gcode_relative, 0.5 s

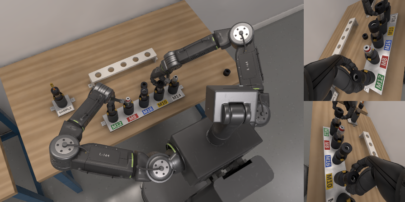R 464 -42 154, -23 -20 -95, 72 62 -31, 33, tips 12 15 104, 21 60 106, 5 61 105, -8 34 50, -18 33 45. L 465 224 155, -25 16 -95, -81 51 30, 33, tips 14 -15 105, 20 -61 105, 5 -61 105, -8 -33 49, -18 -33 45. Base. Camera -79 367 1284, 38 -26 -89, -48 -87 5

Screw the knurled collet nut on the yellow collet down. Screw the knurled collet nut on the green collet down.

T1 G91 G1 X-0.2 Y-2.1 Z-0.7 A-0.1 B-0.1 C-63.3 S18.3
T1 M100 (index) -0.6 -1.3 -0.2
T1 M100 (ring) 0.1 0.9 -1.6
T1 M100 (little) -0.4 1.0 -1.5
T2 G91 G1 X-2.7 Y-0.4 Z0.2 A0.1 B-0.5 C-58.0 S18.4
T2 M100 (thumb) -1.3 0.1 0.2
T2 M100 (ring) -0.9 -1.9 -1.6
T2 M100 (little) -0.3 -2.1 -1.4
